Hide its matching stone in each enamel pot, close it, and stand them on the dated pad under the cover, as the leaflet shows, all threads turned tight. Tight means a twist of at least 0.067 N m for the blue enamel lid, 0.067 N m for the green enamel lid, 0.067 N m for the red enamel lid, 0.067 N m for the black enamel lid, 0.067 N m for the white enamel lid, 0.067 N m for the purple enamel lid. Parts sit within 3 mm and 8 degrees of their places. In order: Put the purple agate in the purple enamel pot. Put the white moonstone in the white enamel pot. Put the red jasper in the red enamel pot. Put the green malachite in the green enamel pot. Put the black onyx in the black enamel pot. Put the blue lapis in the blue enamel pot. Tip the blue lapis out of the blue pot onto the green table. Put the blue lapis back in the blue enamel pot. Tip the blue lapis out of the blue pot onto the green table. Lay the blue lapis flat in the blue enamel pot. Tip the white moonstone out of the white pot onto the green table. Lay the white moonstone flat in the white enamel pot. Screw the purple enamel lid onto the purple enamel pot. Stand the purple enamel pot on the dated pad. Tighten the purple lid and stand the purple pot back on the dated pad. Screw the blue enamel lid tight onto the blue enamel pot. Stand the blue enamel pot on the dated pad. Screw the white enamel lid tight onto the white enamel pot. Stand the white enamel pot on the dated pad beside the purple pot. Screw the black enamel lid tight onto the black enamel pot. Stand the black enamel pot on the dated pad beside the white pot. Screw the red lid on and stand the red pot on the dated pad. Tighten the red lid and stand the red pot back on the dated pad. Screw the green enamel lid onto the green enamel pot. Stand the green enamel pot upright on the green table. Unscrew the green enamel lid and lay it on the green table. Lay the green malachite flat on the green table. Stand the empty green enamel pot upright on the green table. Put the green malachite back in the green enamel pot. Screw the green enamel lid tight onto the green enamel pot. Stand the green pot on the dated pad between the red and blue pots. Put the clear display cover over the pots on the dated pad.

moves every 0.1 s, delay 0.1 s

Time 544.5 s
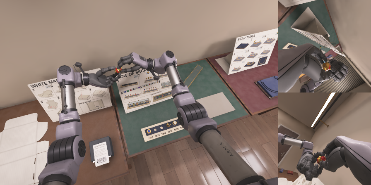C560 R474624359409535479462408511011t515533624i522560625m505558624r488543556l472540551e548617293 L467626357589461525463408489034t515478624i523429625m505429625r489459566l473462559e438614261 E483560

Rt501508498i500494498m500497499
hold
hold
Rt501509497
L500501501t500497500i500502500m500502500
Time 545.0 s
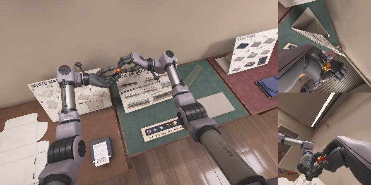C560 R474624359409535478461408512012t514532624i522560625m505558625r488543556l472540551e548617294 L467626357589461525463408488034t515478624i523429625m505429625r489459566l473462559e438614261 E483560

R499499499500501499500 L500502501501499500500t500495500i500504500m500504500
R499499499500502499500t501511497m500496498 L500501501502499500500
R499500499499502500500t502512497i500493498m500495498 L500501500t500496500i500504500m500504500
R500501500498502500500t502513497 L500501500502499501500t500499500i500501500m500501500
Lt501494499i500503500m500503500r500500499
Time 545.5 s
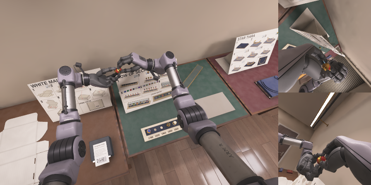C560 R473624359409536480461409513012t514532624i522560625m505558625r488543556l472540551e549619292 L467627357589461525463408486024t515473624i522433625m505434625r489459566l473462559e439615261 E483560

R500500500499501500500 L500500500502499500500t502482495i499508498m500508498r500500497l500500498
R500500500498501500500t501511497m500496498 L500500500t503473490i499513496m500512495
Rt501509497i500494498 L500500500501499500500t501480493i499509497m500510496r500500497l500500497
R500500499498501500500t501508498m500497499 L500500499501499501500t501482494i499510497r500500497
R500499500497502499500t502507498i500495498 L500499500503499501500t501484495i499509497m500508497l500500498
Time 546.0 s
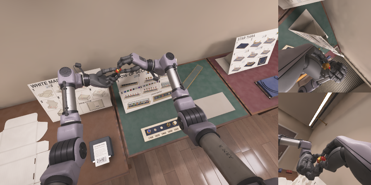C560 R473624359409536480461410517012t514532624i522560625m505558625r488543556l472540551e549621290 L467627357589461526465408483019t515469623i522436625m505436624r489459562l473462556e439617260 E483560

R500499500495503498500t502508498 L500499500504498501500t501486496i499508498m500507498r500500497l500500498
R500500500492504498500 L500500500506497501500t501488497i500506499m500506499l500500498
R500500500488505497500m500497498 L500500499508496502500t501490498i500505499m500505499r500499497l500499498
R500500499486506497500t502509497 L500500500510496503500t500492498i500504499m500504499r500499497l500499498
R499500499486507496500t502510497i500494498m500496498 L500500500510495503500t500494498i500503499m500503499l500499498
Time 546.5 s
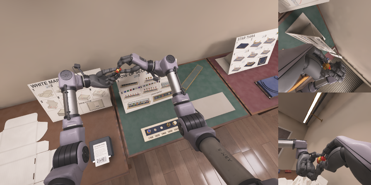C560 R473624359409537481458415532012t514532624i522560625m505558625r488543556l472540551e550626286 L467626357589461526469409472020t516470624i522435625m505436625r488459558l473461553e440620257 E483560

R500500500488506497500t502511497i500493498 L500500500509495502500t500496499i500502500m500502499r500499499
R500500500490505497500t503515495i499491497m500493497 L500500500508496501500t500497499i500501499m500501499r500499501
R500500500493504498500t503518494i499490496m500492496 L500500500505498501500m500502499r500500502l500500501
Rt503517494 Lt500496499i500502499
Ri499490497 L500500500t500492498i500504499m500504498
